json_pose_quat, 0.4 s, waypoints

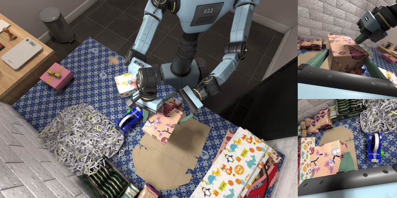R 590 -397 209, 46 -15 -87, -63 -75 -20, 0. L 574 -277 205, 38 -91 -14, -92 -39 6, 110. Camera 758 -396 838, -38 4 -93, 16 99 -3
{"right": {"position": [0.590, -0.397, 0.209], "rotation": [0.013, -0.902, 0.351, -0.252], "gripper": 0.000}, "left": {"position": [0.574, -0.277, 0.205], "rotation": [0.379, 0.641, -0.399, 0.535], "gripper": 0.110}}

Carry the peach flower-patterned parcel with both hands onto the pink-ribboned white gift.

{"right": {"position": [0.515, -0.426, 0.209], "rotation": [0.032, -0.887, 0.380, -0.260]}, "left": {"position": [0.497, -0.316, 0.205], "rotation": [0.413, 0.613, -0.439, 0.511]}}
